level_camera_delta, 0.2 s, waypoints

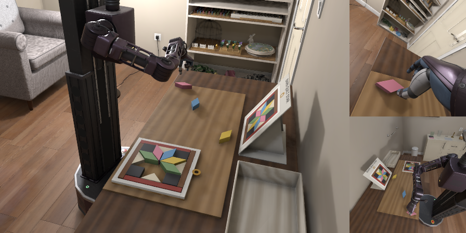R 76 711 1580, 0 100 0, 62 0 78, 32, tips 12 9 104, 12 70 105, 5 37 62, -8 33 56, -18 33 50. Base. Camera 824, 2 54 84, 100 -3 0

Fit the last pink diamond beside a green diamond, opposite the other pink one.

R500504500500500500501t500499500i500500500m500500499r500500500l500500499 B500500500
